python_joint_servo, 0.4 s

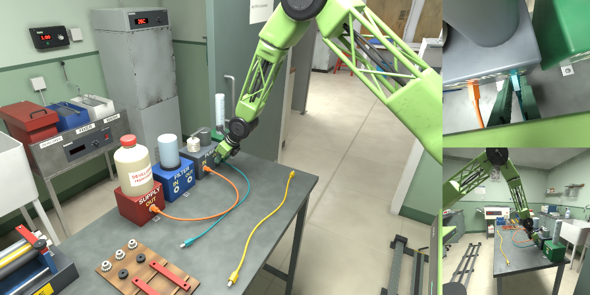R joints 8 48 111 -11 -11 4, 929 -107 42, 52 -3 -85, 0 -100 4, 17. Torso joints 717. Base. Camera 343 695 662, 50 -71 -49, -82 -57 -2
arm.servo_j([0.133, 0.841, 1.943, -0.196, -0.191, 0.063])
arm.gripper.move(0.017)
torso.move(0.717)
base.move(0.000, 0.000, 0.000)

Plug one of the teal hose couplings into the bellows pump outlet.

arm.servo_j([0.134, 0.840, 1.948, -0.196, -0.195, 0.062])
arm.gripper.move(0.033)
